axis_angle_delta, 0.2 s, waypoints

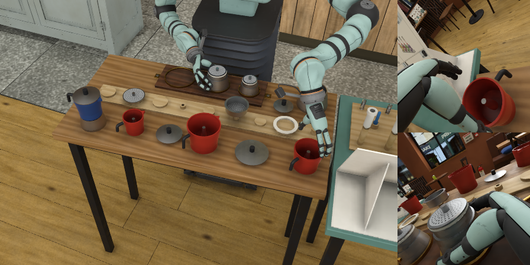R 375 12 839, 23 93 -28, 97 -24 0, 81, tips 13 -12 102, 18 86 105, 3 90 104. L 647 356 906, 0 0 -100, -77 -64 0, 81, tips 13 16 101, 18 -94 101, 3 -95 103. Base. Camera 1501 292 1788, -66 -20 -73, -28 96 -1

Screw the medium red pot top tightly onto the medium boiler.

right position: 0.0 0.0 0.0; gripper: 6.8; thumb: 0.0 1.1 0.2; index: 0.0 -0.5 0.0; middle: 0.0 -1.2 0.1
left thumb: 0.0 0.0 0.0; index: 0.0 0.0 0.0; middle: 0.0 0.0 0.0
base: 0.0 0.0 0.0
